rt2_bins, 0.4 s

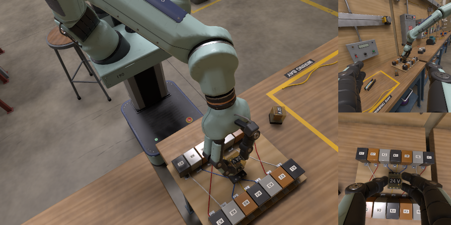R 752 -66 995, 41 0 -91, 0 -100 0, 28, tips 0 -25 175, 15 26 178, -15 25 177. L 436 377 1204, 72 -67 -15, -69 -72 -9, 152, tips 0 92 177, 15 -91 178, -15 -91 178. Camera 881 -257 1513, -55 20 -81, 51 85 -13

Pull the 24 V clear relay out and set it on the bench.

0 124 131 136 128 128 129 232 128 128 128 128 128 128 128 128 128 128 128 128 128 128 128 0 128 128 128 128 128 128 128 128 128
